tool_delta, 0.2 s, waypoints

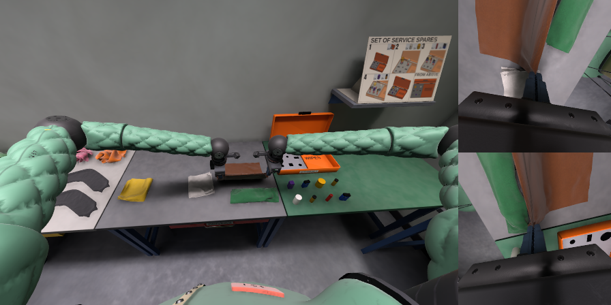R 208 642 501, -1 100 7, -7 -8 99, 2. L -46 642 483, -1 100 7, 7 7 -100, 2. Base. Head -5 44. Camera 1581, 0 70 71, 100 0 0

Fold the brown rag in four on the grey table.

R500500500500500500499 L500500500500500500498 B500500500 E499500
